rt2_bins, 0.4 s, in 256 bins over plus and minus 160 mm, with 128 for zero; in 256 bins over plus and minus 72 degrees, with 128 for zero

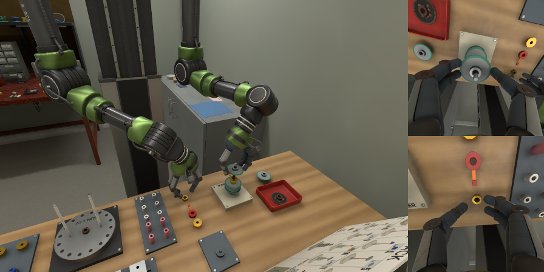R 343 84 44, 0 0 -100, 0 -100 0, 29, tips 0 -24 146, 12 22 147, -12 22 147. L 394 243 133, 0 0 -100, 9 -100 0, 51, tips 0 34 145, 12 -33 147, -12 -34 147. Base. Camera 821 -75 561, -78 37 -51, 41 91 3

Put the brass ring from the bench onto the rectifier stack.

0 128 128 115 128 128 128 196 128 128 128 128 128 128 128 128 128 129 128 109 128 128 128 182 128 128 128 128 128 128 128 128 128 128 128 128
